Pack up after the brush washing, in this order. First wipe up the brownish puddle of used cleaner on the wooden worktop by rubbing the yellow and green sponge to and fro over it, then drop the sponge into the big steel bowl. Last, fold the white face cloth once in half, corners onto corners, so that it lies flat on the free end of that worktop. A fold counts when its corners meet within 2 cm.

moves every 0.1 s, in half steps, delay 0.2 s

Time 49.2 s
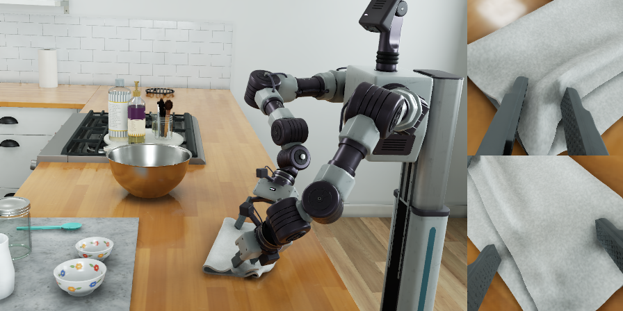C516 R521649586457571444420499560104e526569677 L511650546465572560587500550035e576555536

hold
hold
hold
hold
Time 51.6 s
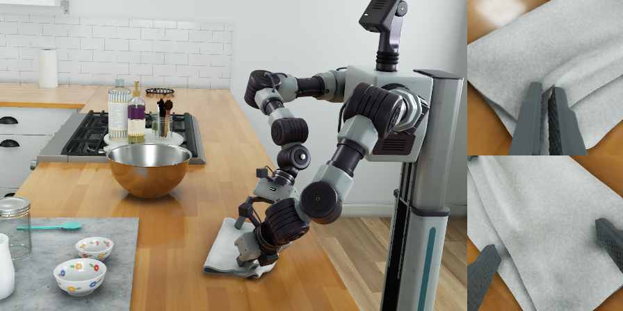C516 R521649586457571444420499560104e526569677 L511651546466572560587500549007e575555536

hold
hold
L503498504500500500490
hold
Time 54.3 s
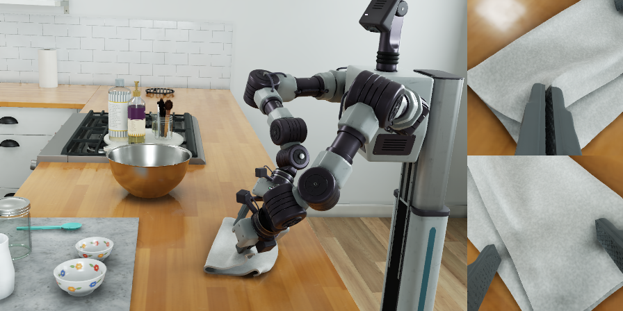C516 R520650588457571444420499560104e526569678 L509644549466572561587499550004e575549537

R475502557 L476496555
R476502555 L477496553
R476502555 L476498551
R477502549 L479498545
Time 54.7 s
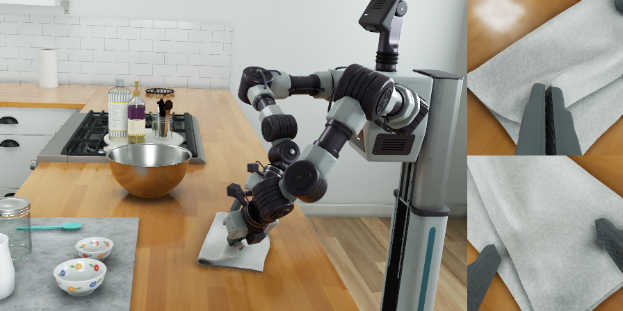C516 R515650598457571443420499560104e522568688 L504644559466572560587499550004e570546541

R481502542 L484498539e487502507
R488502528 L491498527
R494502515
hold
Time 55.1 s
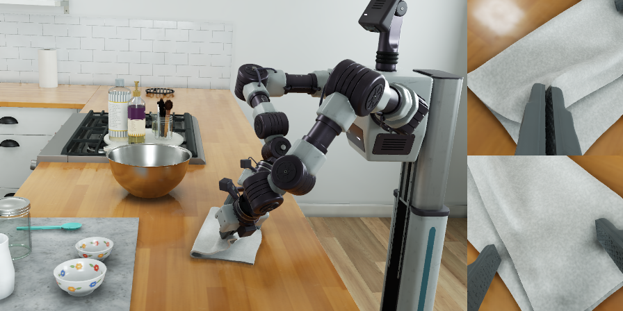C516 R510650607457571443420499559104e519568698 L499644568466572561587499550004e567545544

hold
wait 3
L501498503
L499498502
hold
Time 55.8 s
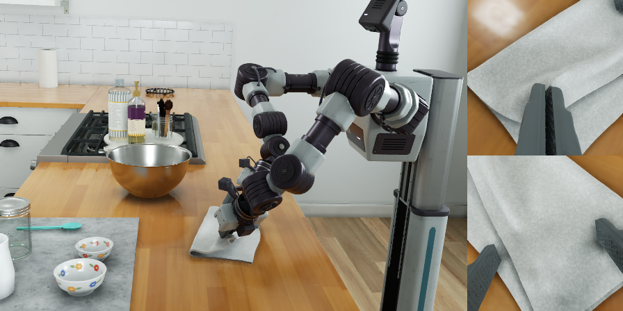C516 R510650608457571444420499560104e518567700 L499644568466572561587499550004e566545544

hold
hold
L514498498
L527500496
L535504493
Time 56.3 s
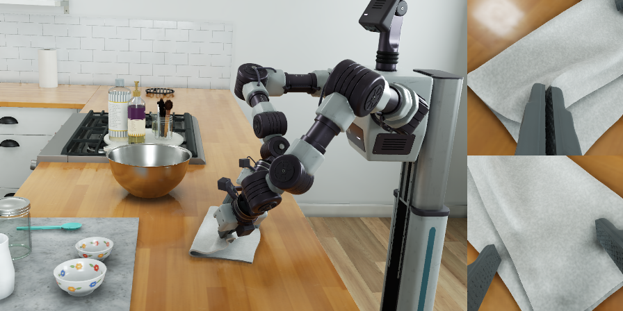C516 R510650608457571444420499560104e518567700 L499644568466572561587499550004e566545544

L537506494
L530512495
L524520497
L514524498
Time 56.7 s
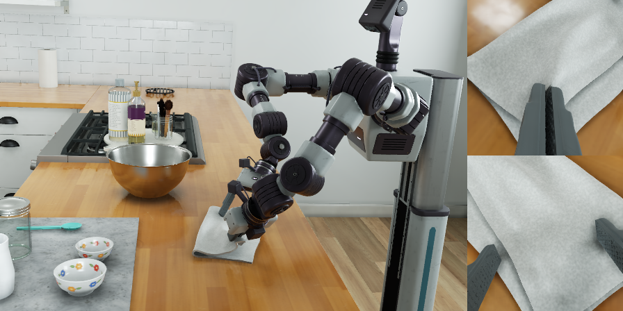C516 R510650608457571444420499560104e518567700 L505646566466572560587500550004e569544542

L509522500
L504512502
hold
L501498503
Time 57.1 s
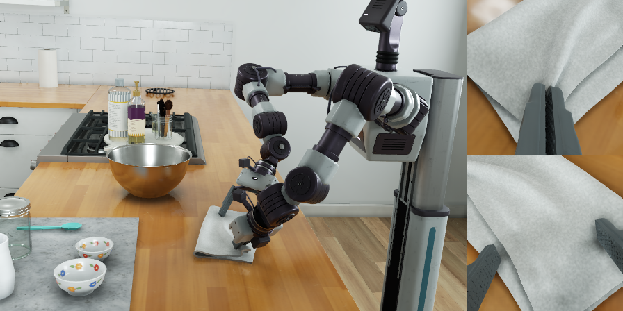C516 R510650608457571444420499560104e518567700 L508650566466572561587499550004e570547541

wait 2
L502504501
L502508501
L501510503
L501508503
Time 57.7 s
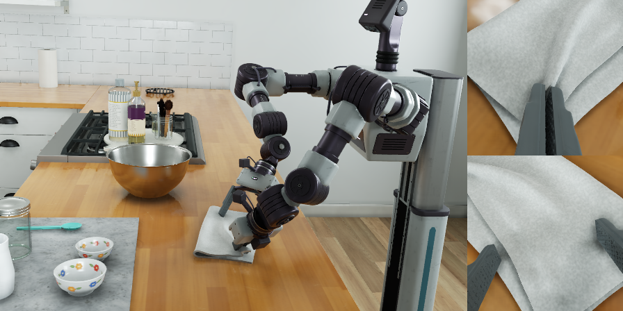C516 R510650608457571444420499560104e518567700 L508651566466572561587499550004e569547541

hold
L504502502500500500540
L505500503500500500540
L508498502498500499540
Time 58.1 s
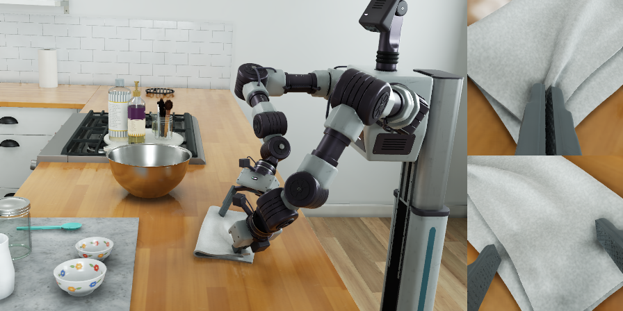C516 R510649608457571444420499560104e518567700 L508653566466572561587499550004e569549541

L511496501498500499538
L513498502
L514498503
L513496502
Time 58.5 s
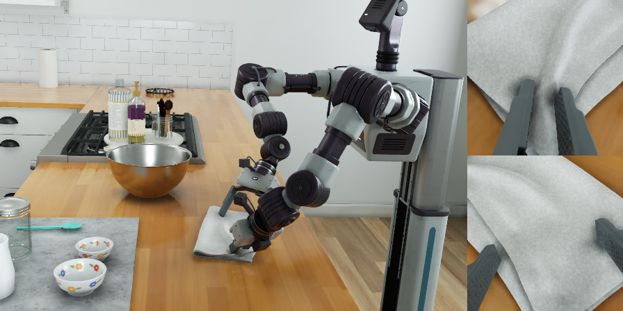C516 R510650608457571444420499560104e518567700 L509652565466572560587500549027e570548541

L510486503
L506474501
L504454502
L504438497500500500540
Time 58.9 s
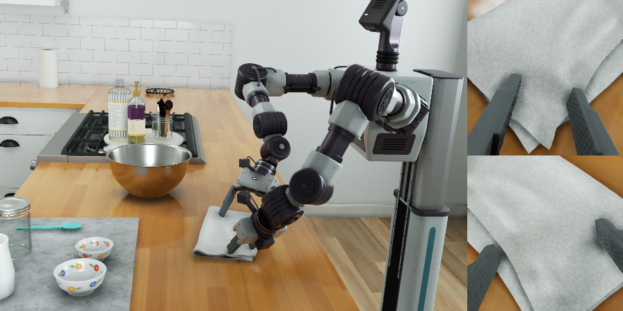C516 R510650608457571444420499560104e518567700 L510651566466572560587500550049e571546540

L507422486500500500540
L512418472500500500540
L514422469500500500540
L513436471500500500540
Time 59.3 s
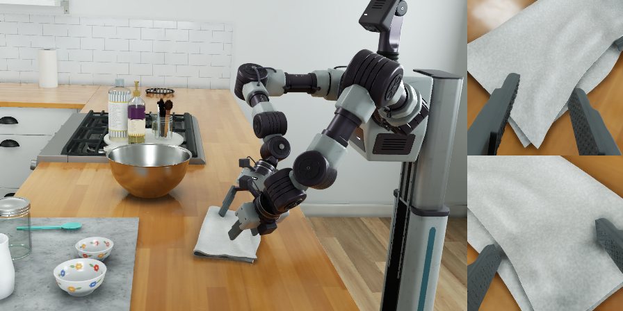C516 R510650608457571444420499560104e518567700 L511639564466572560587500550055e575538541

L510452476500500500532
L506466483
L504482493
L503492499
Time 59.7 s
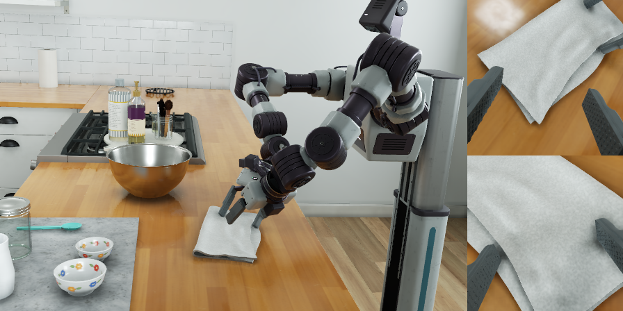C516 R510650608457571444420499560104e518567700 L513626558465572560587500550090e583530541

hold
hold
hold
R503490504
R503476504
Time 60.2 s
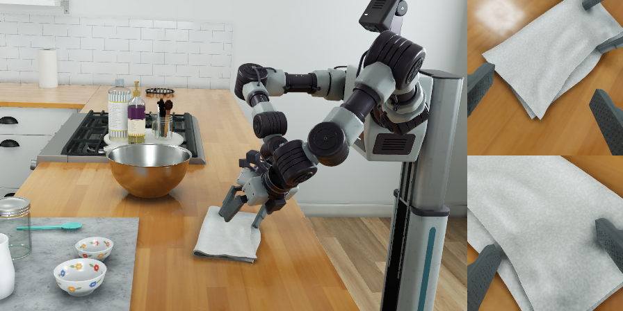C516 R510650608457571444420499560104e518567700 L514624556466572560587500550104e584529541

R503456504e503462499
R504440509e504448502
R507428526e503438520
R509428548
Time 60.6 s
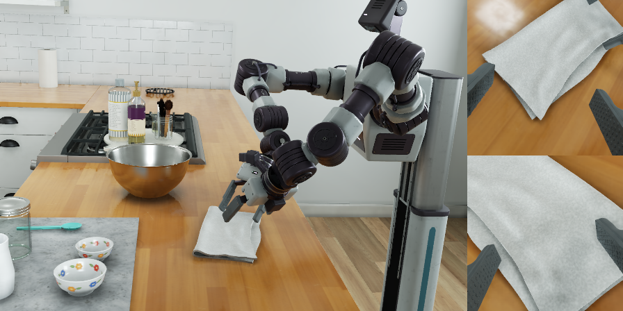C516 R510644608458571444420499560104e519564700 L513624556466572560587500550104e584529541

R508428563
R509434570
R510442564
R509452552
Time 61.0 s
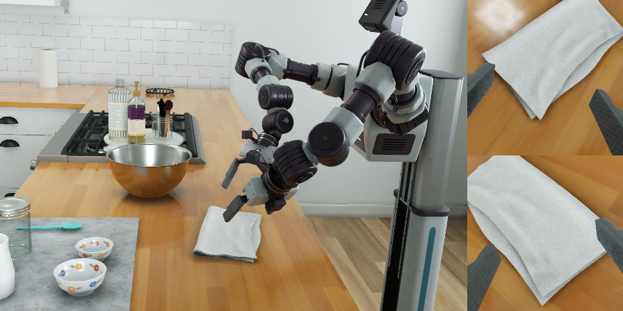C516 R511630617457571444420499560104e519551707 L514624556466572560587500550104e584529541

R508464538
R506474528
R504486518
R503494508
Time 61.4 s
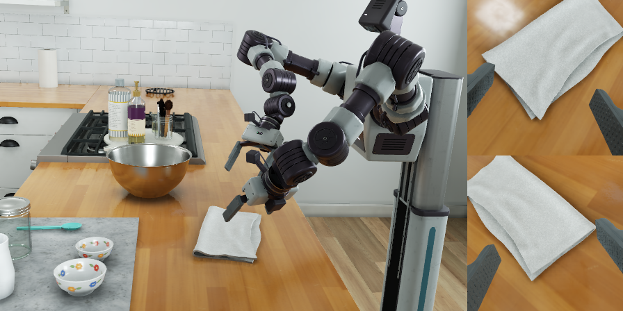C516 R513621627458571444420499560104e521542717 L514624556466572560587500550104e584529541

hold
hold
hold
hold
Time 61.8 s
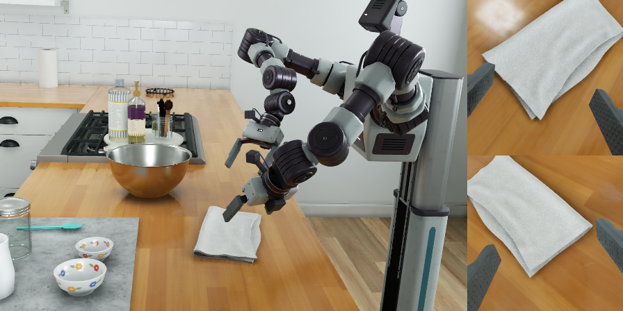C516 R513620628458571444420499560104e521541719 L513624556466572560587500550104e584529541

hold
hold
hold
hold
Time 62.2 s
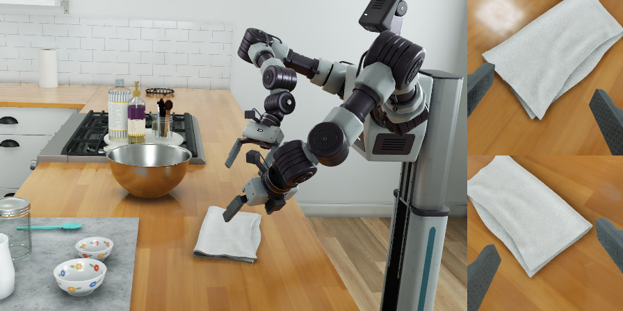C516 R513620628458571444420499560104e521541719 L514624556466572560587500550104e584529541

hold
hold
hold
hold
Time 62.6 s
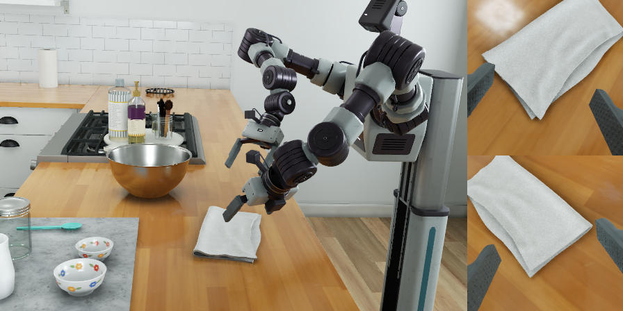C516 R513620628458571444420499560104e521541719 L514624556466572560587500550104e584529541

done
